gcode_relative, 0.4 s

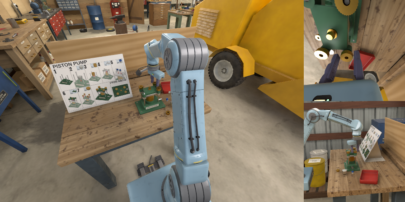R 588 -89 156, 0 0 -100, 95 31 0, 37. Base. Camera 16 153 573, 67 -28 -69, -38 -92 0

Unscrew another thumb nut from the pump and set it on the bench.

G91 G1 X-2.6 Y-14.2 Z-0.7 A0.5 B0.1 C-47.2 S37.5
